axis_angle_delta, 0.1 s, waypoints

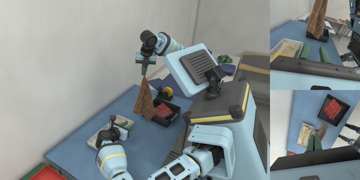R 513 12 384, 17 -9 -98, -83 -55 -9, 2. L 489 209 148, 0 -97 -25, -100 0 0, 32. Base. Camera 37 838 821, 47 -72 -50, -84 -54 -1

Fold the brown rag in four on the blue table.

right position: -1.4 1.9 -1.2; rotation: -0.34 0.75 -0.57 5.3; gripper: 0.0
left position: 0.1 -0.9 0.1; rotation: -1.00 0.04 -0.01 1.7
base: -0.1 -0.1 0.0
